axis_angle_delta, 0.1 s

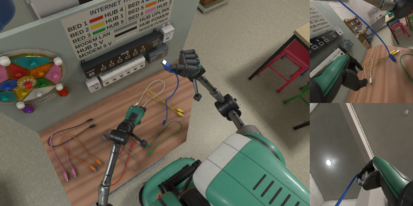R 461 -3 596, 27 89 37, -41 -24 88, 1, tips 14 36 124, 16 58 126, 7 45 63, -11 43 56, -22 42 51. L 505 58 152, 20 -34 -92, -45 80 -39, 17, tips 15 -24 124, 15 -69 125, 6 -44 75, -10 -40 66, -21 -39 59. Base. Camera 238 261 1099, 28 -29 -92, -55 -83 9

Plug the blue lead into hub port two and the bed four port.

right position: 0.0 0.0 0.0; gripper: 0.0; thumb: 0.3 1.5 -0.5; index: 0.2 -1.5 -0.5; middle: 0.0 0.0 0.0; ring: 0.0 0.0 0.0; little: 0.1 -0.1 0.0
left position: -0.3 -1.8 -1.6; rotation: -0.04 1.00 -0.06 13.3; gripper: 1.7; thumb: 0.0 0.0 0.0; index: 0.0 0.0 0.0; middle: 0.0 0.0 0.0; ring: 0.0 0.0 -0.1; little: 0.0 0.0 0.0
base: 0.0 0.0 0.0
